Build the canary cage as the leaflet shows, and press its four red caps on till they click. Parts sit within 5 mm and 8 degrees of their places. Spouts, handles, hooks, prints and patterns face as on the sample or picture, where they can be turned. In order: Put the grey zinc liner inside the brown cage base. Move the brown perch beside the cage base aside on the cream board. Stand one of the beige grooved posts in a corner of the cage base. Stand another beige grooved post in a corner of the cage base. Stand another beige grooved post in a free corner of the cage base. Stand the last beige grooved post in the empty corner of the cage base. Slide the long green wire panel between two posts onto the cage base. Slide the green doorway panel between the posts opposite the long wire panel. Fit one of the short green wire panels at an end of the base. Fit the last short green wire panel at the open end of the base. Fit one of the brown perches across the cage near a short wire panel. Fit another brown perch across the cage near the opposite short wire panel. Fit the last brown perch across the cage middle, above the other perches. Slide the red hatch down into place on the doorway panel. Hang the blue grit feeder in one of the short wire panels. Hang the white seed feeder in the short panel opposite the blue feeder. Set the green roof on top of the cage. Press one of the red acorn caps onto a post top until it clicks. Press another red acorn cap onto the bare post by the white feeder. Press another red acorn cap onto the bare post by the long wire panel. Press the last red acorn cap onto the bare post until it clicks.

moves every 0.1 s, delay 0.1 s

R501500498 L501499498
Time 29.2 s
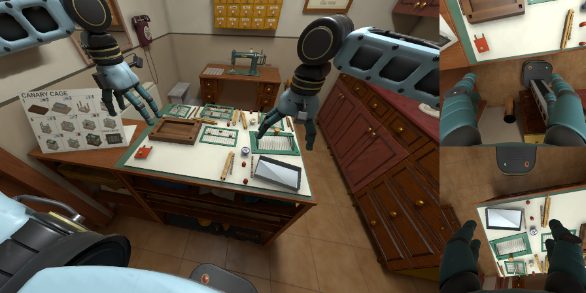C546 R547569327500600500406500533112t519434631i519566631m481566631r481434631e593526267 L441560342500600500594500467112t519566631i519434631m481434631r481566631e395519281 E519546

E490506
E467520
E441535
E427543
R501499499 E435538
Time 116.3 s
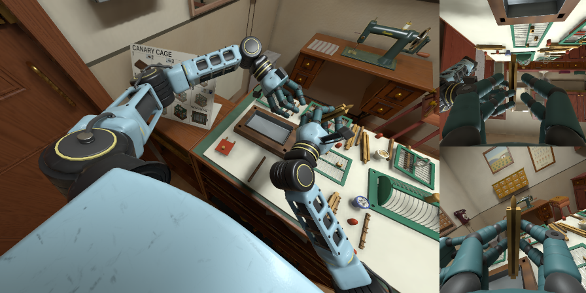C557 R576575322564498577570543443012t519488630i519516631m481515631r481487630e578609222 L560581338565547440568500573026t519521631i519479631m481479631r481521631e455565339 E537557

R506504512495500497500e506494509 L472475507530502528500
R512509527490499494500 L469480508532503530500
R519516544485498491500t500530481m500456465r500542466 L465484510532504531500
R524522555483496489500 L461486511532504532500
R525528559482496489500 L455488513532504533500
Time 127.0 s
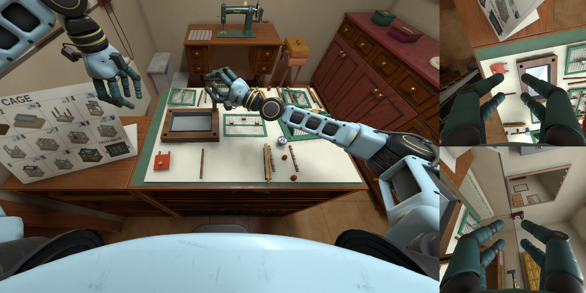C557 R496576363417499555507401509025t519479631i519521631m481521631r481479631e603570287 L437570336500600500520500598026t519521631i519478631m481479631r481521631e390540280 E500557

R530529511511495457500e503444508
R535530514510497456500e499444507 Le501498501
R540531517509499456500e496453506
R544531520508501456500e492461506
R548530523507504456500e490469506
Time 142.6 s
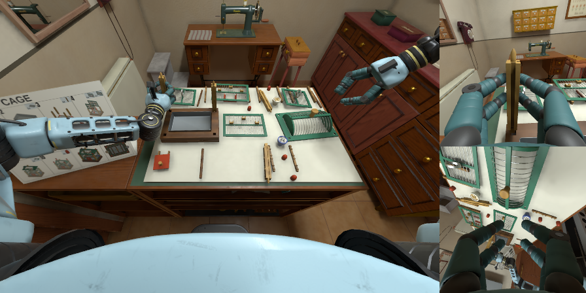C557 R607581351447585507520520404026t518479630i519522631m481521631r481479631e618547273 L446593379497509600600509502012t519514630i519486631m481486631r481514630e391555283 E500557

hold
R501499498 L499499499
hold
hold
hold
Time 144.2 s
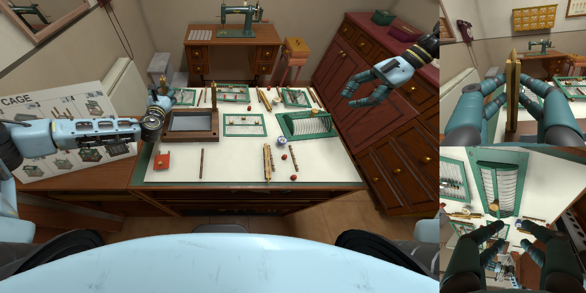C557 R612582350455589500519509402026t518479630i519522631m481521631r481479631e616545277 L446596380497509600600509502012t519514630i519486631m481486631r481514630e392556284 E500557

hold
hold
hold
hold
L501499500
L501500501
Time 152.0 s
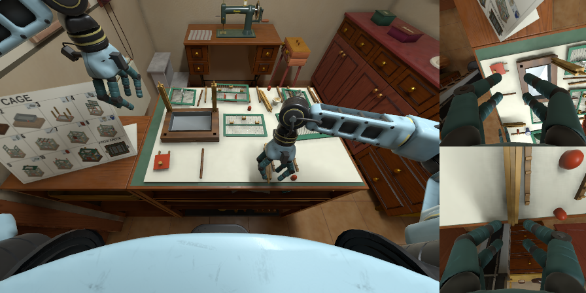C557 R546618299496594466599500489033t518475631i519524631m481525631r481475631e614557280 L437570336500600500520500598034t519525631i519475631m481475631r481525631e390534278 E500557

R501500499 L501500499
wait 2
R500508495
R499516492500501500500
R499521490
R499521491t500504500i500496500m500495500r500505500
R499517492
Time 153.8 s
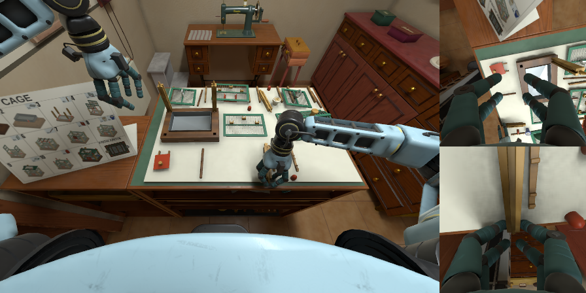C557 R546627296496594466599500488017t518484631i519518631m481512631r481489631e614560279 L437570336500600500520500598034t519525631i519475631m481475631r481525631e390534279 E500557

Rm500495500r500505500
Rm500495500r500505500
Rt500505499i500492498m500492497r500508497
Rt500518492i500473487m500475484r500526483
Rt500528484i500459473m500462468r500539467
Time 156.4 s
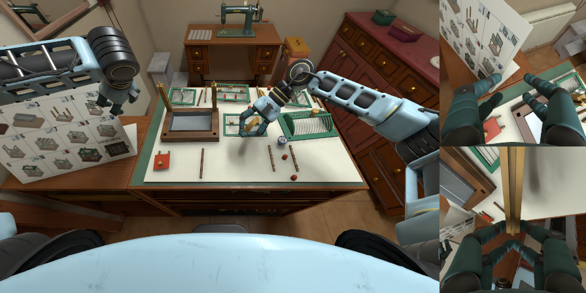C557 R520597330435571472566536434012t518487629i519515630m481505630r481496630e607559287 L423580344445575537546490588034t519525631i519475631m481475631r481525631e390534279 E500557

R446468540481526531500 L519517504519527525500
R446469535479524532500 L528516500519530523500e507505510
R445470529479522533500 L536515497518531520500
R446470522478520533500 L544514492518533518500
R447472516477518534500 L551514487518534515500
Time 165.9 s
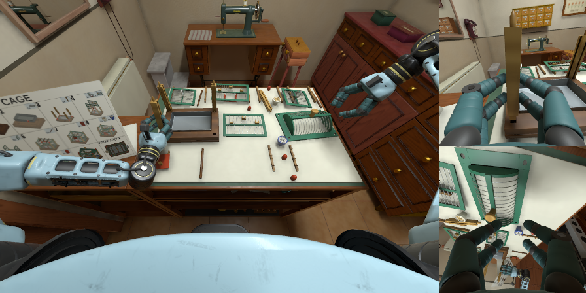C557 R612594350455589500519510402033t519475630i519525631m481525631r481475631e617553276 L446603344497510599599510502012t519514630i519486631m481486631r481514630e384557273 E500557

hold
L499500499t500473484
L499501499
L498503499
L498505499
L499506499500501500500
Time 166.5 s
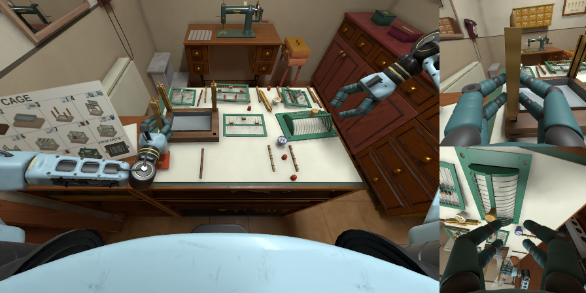C557 R612594350455589500519510402033t519475630i519525631m481525631r481475631e617553276 L445604344497510599599510502012t519514630i519486630m481486631r481514630e384558273 E500557

L499505499
L499505499
L499504499
L499504499
L499499499
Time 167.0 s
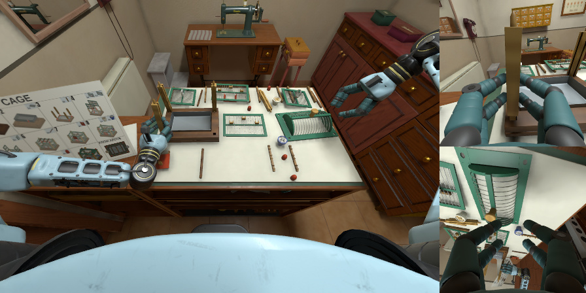C557 R612594350454589500519510402033t519475630i519525631m481525631r481475631e617553277 L445606344498510600599510501012t519514630i519486630m481486631r481514630e384558274 E500557

hold
hold
hold
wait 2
L501500500
L502500501
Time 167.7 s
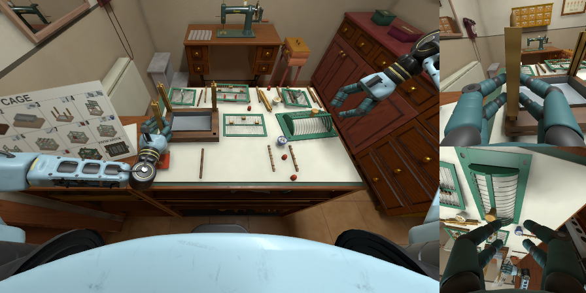C557 R612594350455589500519510402033t519475630i519525631m481525631r481475631e617553276 L445605344498510599599510501012t519514630i519486630m481486631r481514630e384558273 E500557

hold
L501500500502500499500
L498501498504500496500
L496502495506500494500e500509497
L495504494507500493500e499512495
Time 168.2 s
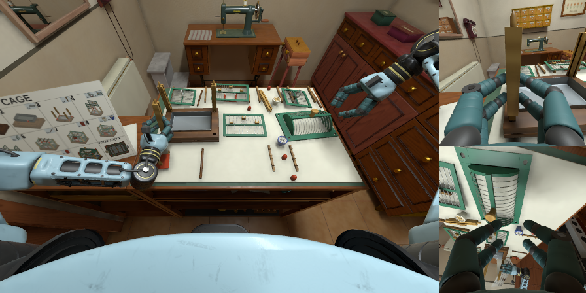C557 R612594350455589500519510402033t519475630i519525631m481525631r481475631e617553276 L446606344498509600600509501012t519514630i519486630m481486631r481514630e385559274 E500557

L495506494507500493500e500514495
L496507496
L498508497
L499507499m500544463r500458469
L499505499
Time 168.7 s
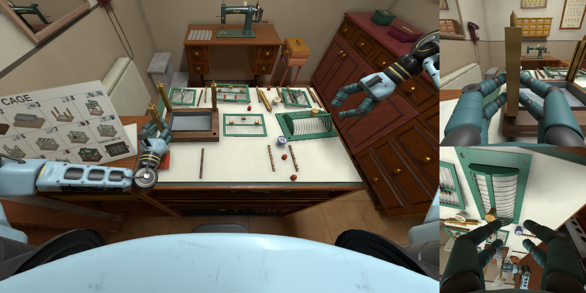C557 R612594350455589500519510402033t519475630i519525631m481525631r481475631e617553277 L444607343498501600600501502012t519514630i519486630m481486631r481514630e385563273 E500557

hold
hold
hold
L499503499
L499505499
L499507499
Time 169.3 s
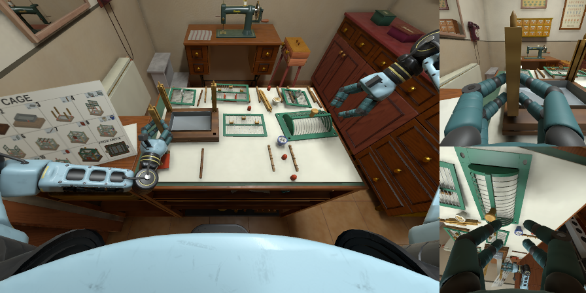C557 R612594350454589500519510402033t519475630i519525631m481525631r481475631e616553277 L444608343498501600600501502012t519514630i519486630m481486631r481514630e385563273 E500557

L500508499
hold
hold
L499503499
hold
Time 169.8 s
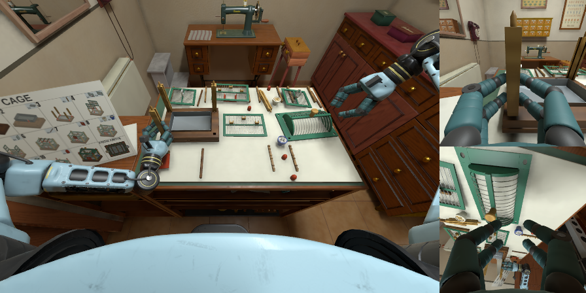C557 R612594350455589500519510402033t519475630i519525631m481525631r481475631e617553277 L444610343498501600600501502012t519514630i519486630m481486631r481514630e386564274 E500557

hold
L499504499
L499506499
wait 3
L499504499
L499502499t499479489i500536476m500537474r500466479
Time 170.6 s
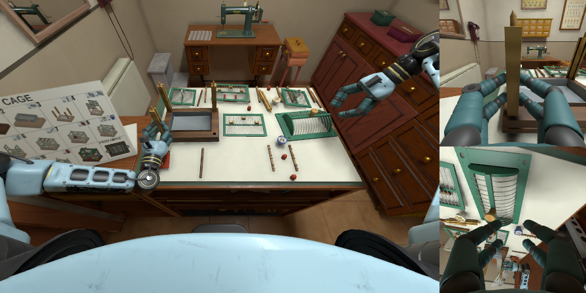C557 R611594350454589500519510402033t519475630i519525631m481525631r481475631e616553277 L444610343498500600600501502012t519514630i519486630m481486631r481514630e385564274 E500557

L499502498t500493497i500514494m500514494r500487495
L500502496t500501500i500499500m500499500r500501500
L500502491t500503500i500497500m500497500r500503500
L500501484t500504500i500495500m500495500r500504500e497505492
L500500473t500509501i500491500m500490500r500508500e494507486
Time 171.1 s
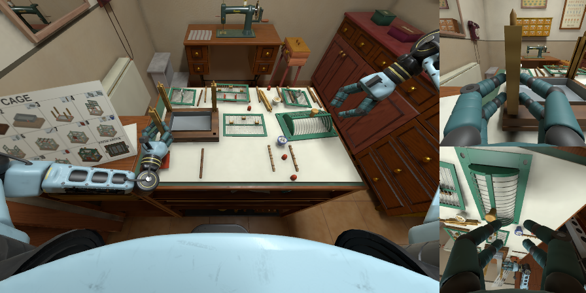C557 R612594350455589500519510402033t519475630i519525631m481525631r481475631e616553277 L444610342498501600600501502018t519517630i519483631m481483631r481517631e385564273 E500557

L500499465t500509501r500508500
L499499470t500505501m500494500r500506500
Li500498500m500498500
hold
hold
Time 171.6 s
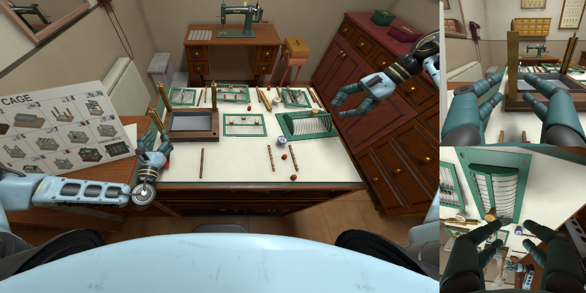C557 R612594350454589500519510402033t519475630i519525631m481525631r481475631e617553277 L444610332498501600600501502034t519525631i519475631m481475631r481525631e383566268 E500557

L500500498
hold
R499496498t500503500i500496500m500496500r500504500 L502498499
R498481499500501500500t500507499i500488497m500488497r500512497 L511488504500505496500
R496463500501504500500t500503500i500497500m500497500r500503500 L524477509500512492500
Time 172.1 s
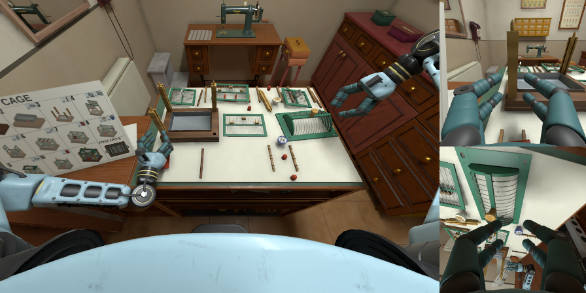C557 R612593350455589500519510402030t519477630i519523631m481523631r481477631e617553277 L445610332498501600600501502034t519525631i519475631m481475631r481525631e383566268 E500557

R490448504501512499500t500509497i500485495m500485495r500515495 L542469514499522487500
R482443508503521499500t500499501i500503501m500503501r500497501 L558465516499530484500
R470451514503528499500m500504502 L568466514497536483500
R459465520504532501500 L572468509495540484500e502481511
R451479525505534503500t500498501i500504502 L571472502491542487500
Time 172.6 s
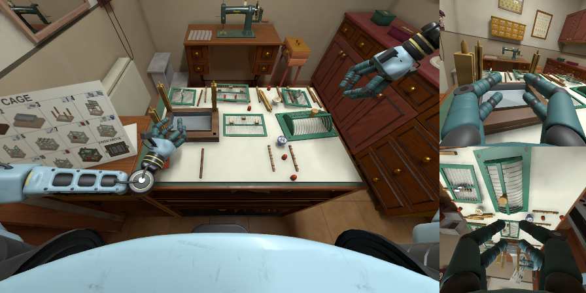C557 R606575354458590512497512401022t519480631i519518630m481518630r481482630e618549275 L465598337531500595594482469034t519525631i519475631m481475631r481525631e382562269 E500557

R447489528505535504500i500502501r500498501 L567475495489543491500
R445495529506534506500 L561480487486543496500
R444499528507534507500 L553486481484542501500
R446502527507534509500 L540493478483538506500
R449505525508533510500 L528499477483533511500
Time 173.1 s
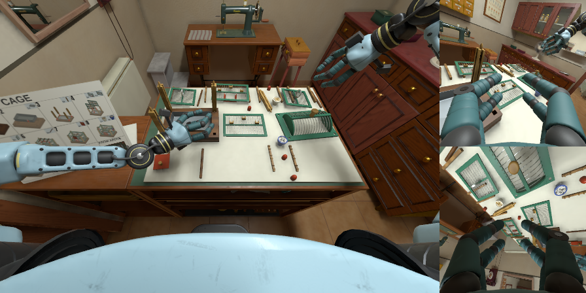C557 R586571366465586537452517414026t519479631i519521631m481521631r481479631e618549274 L491590334577509563561465429034t519525631i519475631m481475631r481525631e383555273 E500557

R455511523508532511500 L514504479483527515500
R461519520509531512500 L504508481482523518500e500501499
R469529515509530513500 L492512482481519523500e500494500
R476537510509528514500 L481514483479516528500
R485548505509526514500 L467515487479511533500
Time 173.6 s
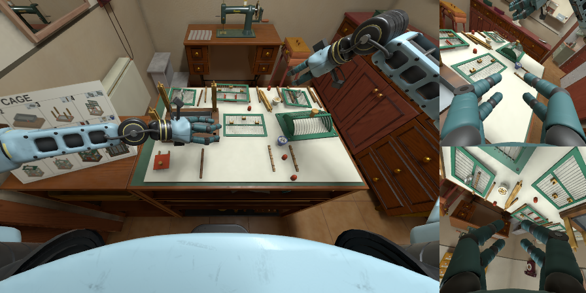C557 R570578375474576560418515445026t519479631i519521631m481521631r481479631e618552275 L496594325588539527543458420034t519525631i519475631m481475631r481525631e383553272 E500557

R490556502509524514500 L454515490479506537500
R494563501509522513500e502522492 L442512494480499540500
R495566502509519513500e499524495 L434507497481493541500
R495567507507514510500 L427501499483488541500
R495565512504508507500 L423495500485484540500
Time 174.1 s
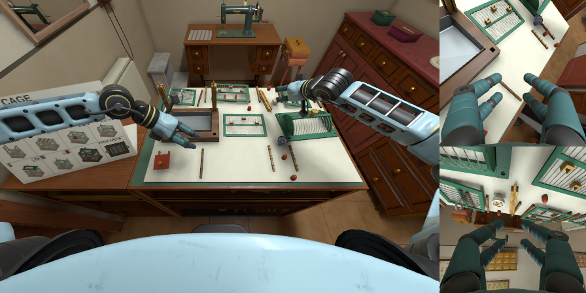C557 R567600378483564575403504475026t519479631i519521631m481521631r481479631e618560273 L475600322558581508561463430034t519525631i519475631m481475631r481525631e383545272 E500557

R495553515 L420488499487480539500e500478493
R496540514501502501500 L421483497489478537500
R498525511 L429480495491479533500
R499516507 L442480493493481527500
R500508504 L462486494496487519500
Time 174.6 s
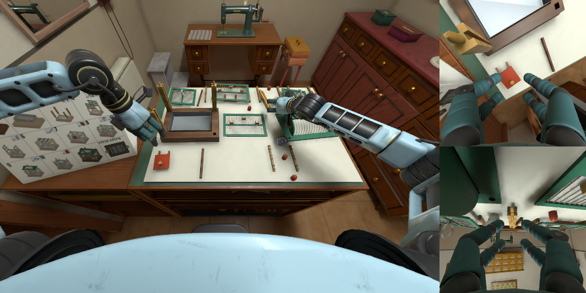C557 R565617383484561577402500480026t519479631i519521631m481521631r481479631e614569276 L445595321513599502589490455034t519525631i519475631m481475631r481525631e382537268 E500557

R499505502 L480492496
L492496498499497505500
hold
hold
hold
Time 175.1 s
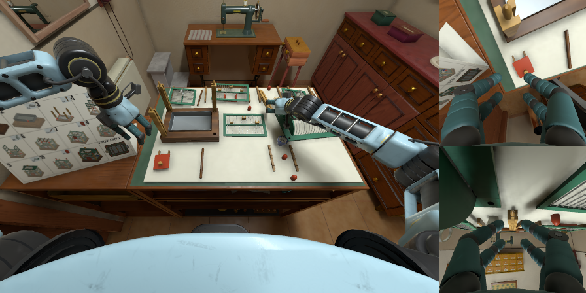C557 R565619384485561577402500480026t519479631i519521631m481521631r481479631e613570277 L437592320500600500593500463034t519525631i519475631m481475631r481525631e382536267 E500557

R500505505500499500500
R499510511
R498514516
R497514517500499500500
R497511513 L500500499
R498506508
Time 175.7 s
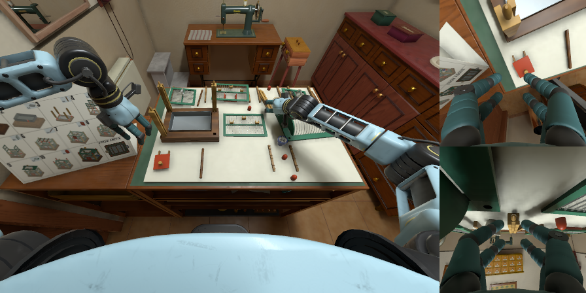C557 R565623389484562577402500479026t519479631i519521631m481521631r481479631e609572280 L437592320500600500593500463034t519525631i519475631m481475631r481525631e382535267 E500557

R499503503
Re497498504
hold
Rt500505500i500495500m500494500r500505500
hold
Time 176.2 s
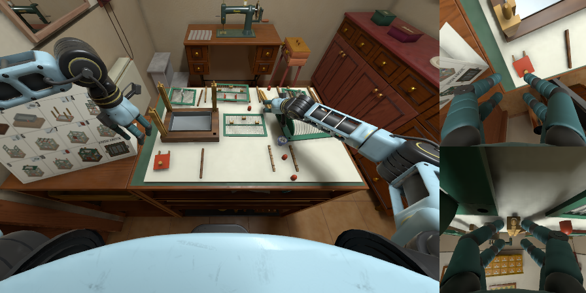C557 R564625391483562577402500479026t519479631i519521631m481521631r481479631e607572282 L437592320500600500593500463034t519525631i519475631m481475631r481525631e382536267 E500557

Rt500505500i500495500r500505500
Rt500505500i500495500m500494500r500505500
Rt500506500i500495500m500494500r500505500
Rt500501500i500499500m500494500r500505500
Rm500494500r500505500
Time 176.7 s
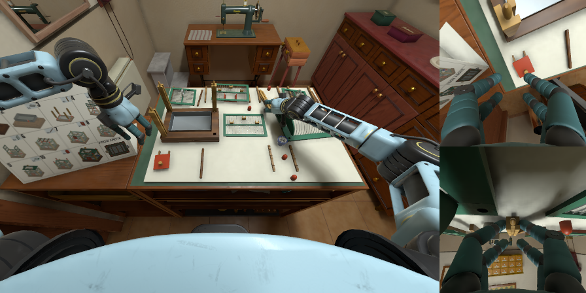C557 R564625391484562577402500479016t518484632i519517632m481513631r481485631e607572282 L437592320500600500593500463034t519525631i519475631m481475631r481525631e382536267 E500557

Rt500499499i500500499m500494500r500505500
Rm500494500r500505500
Rr500505500
Rt500502499i500498499m500498499r500501499
Rt500514495i500480492m500481489r500519490
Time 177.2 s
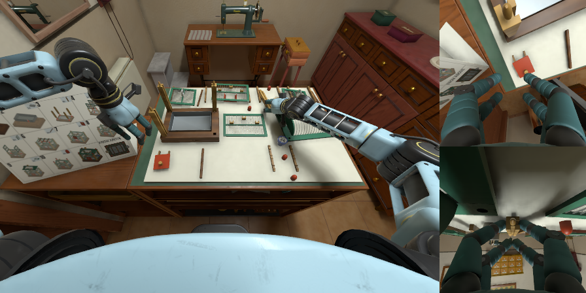C557 R564625391483562577402500479018t518483631i519517631m481506632r481492632e607572282 L437592320500600500593500463034t519525631i519475631m481475631r481525631e382536267 E500557

Rt500526487i500463478m500466474r500534475
Rt500528484i500459472m500463468r500538469
R500498499t500522489i500466480m500469477r500531478
R500494499t500515493i500474487m500477485r500523486
R500489499t500513495i500477489m500479487r500520488
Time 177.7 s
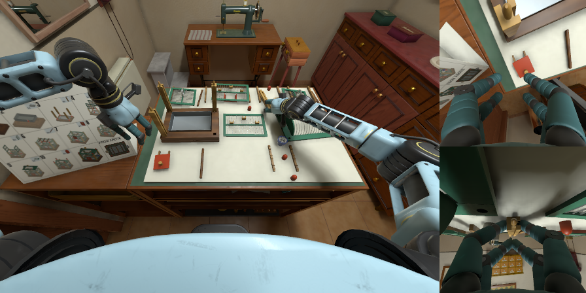C557 R564625391483562577402500479012t518487630i519515631m481503630r481494630e607572282 L437592320500600500593500463034t519525631i519475631m481475631r481525631e382536267 E500557

R500481499
R500476499m500479487
R501480499
hold
hold
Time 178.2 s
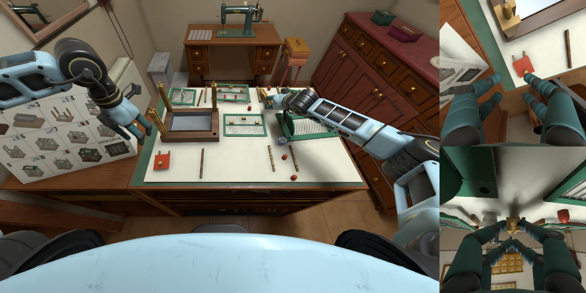C557 R564619391483562577402500479013t518486630i519515631m481504630r481493630e609570282 L437592320500600500593500463034t519525631i519475631m481475631r481525631e382536267 E500557

R500498499
hold
hold
R497481498500499504500 L512496499501506494500
R492463496501497508500 L525494499503513487500
R484446494502493516500e511482495 L541495498505521479500
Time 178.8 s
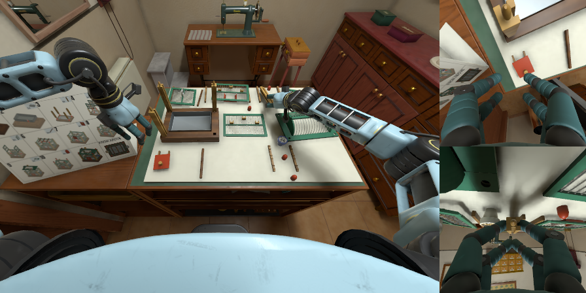C557 R564617391483562577402499479013t518486630i519515631m481504630r481493630e609569282 L438592320501600500592499462034t519525631i519475631m481475631r481525631e382536267 E500557

R476438492504490524500e512482493 L552498496507526473500
R470435491506488532500t500517492i500472485m500475483r500525484 L560500495509527469500
R469435491509489538500t500521490i500468481m500471479r500529480 L564501494511527466500
R473436492511493541500t500523488i500464477m500467475r500533476 L566501493513525464500
R478438493513497543500t500526486i500460473m500464470r500536471 L566500491514522462500
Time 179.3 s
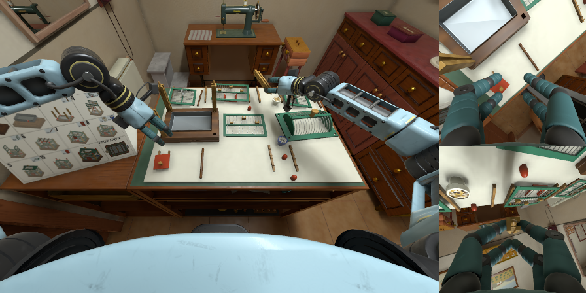C557 R554594389456548576410470467013t518486630i519515631m481504630r481494630e614564278 L458592320535594503571476434034t519525631i519475631m481475631r481525631e382539267 E500557

R486442494513503541500t500528483i500457468m500462465r500539466 L566498490516519461500e499517502
R489447494513506539500t500530482i500456466m500461463r500540464e505496494 L566497490518515460500
R494456495510509534500e506477499 L566495491521509460500
R499464496508510530500t500529482e505473501 L564494493523503460500
R505469497505515528500e502478503 L559494495524496464500
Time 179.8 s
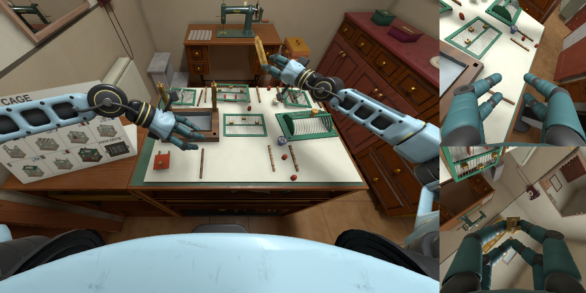C557 R547571387443506582436435460012t518487630i519515631m481503630r481494630e616563275 L486591316577564505535465413034t519525631i519475631m481475631r481525631e382546269 E500557

R510471497502519530500t500525486i500461473m500465471r500535472e500486503 L552495496523491468500
R514474497498524531500t500519491i500468481m500471479r500529480 L543496498520488474500
R517480497494528531500t500514494i500475487m500478485r500523486 L535497498518486479500
R518490495487530529500t500518492i500470483m500473481r500527482 L530498499517484484500
R517498493481529527500t500521490i500466479m500469477r500531478 L527500501516481488500
